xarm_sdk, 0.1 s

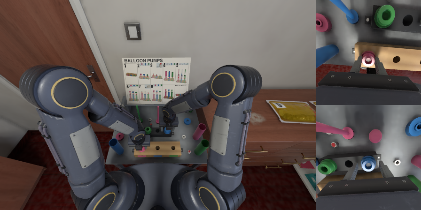R 388 -65 69, 0 0 -100, 0 -100 0, 62. L 272 95 74, 0 0 -100, 0 -100 0, 38. Base. Camera 49 0 744, 63 0 -78, 0 -100 0
right.set_servo_cartesian([387.7, -65.0, 69.0, -180.0, 0.0, 0.3])
right.set_gripper_position(483)
left.set_servo_cartesian([272.1, 94.5, 73.8, 180.0, -0.1, 0.1])
left.set_gripper_position(294)
base.move(0.0, 0.0, 0.0)

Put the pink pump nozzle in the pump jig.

right.set_servo_cartesian([387.7, -65.0, 69.5, -180.0, 0.0, 0.3])
right.set_gripper_position(173)
left.set_servo_cartesian([272.2, 94.8, 73.4, 180.0, -0.1, 0.1])
left.set_gripper_position(410)
base.move(0.2, 0.0, 0.0)
